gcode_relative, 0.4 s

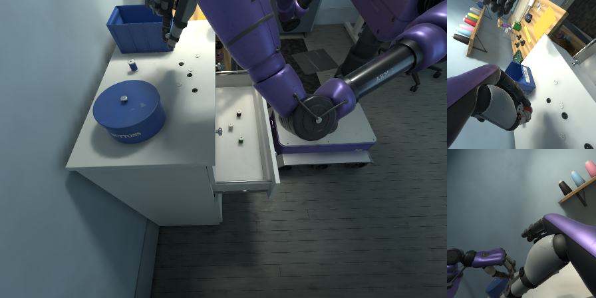R 655 -33 649, 40 91 -12, 87 -33 37, 168, tips 26 -18 216, 37 182 218, 7 183 219, -22 184 213, -49 181 180. L 885 226 521, 42 10 -90, -24 97 0, 6, tips 27 -62 217, 42 -94 219, 11 -95 219, -17 -75 98, -39 -73 89. Camera 704 930 927, 2 -52 -86, -100 2 -3

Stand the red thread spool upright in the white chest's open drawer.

T2 G91 G1 X-13.9 Y11.2 Z-2.0 A-0.1 B0.5 C-1.0 S0.0
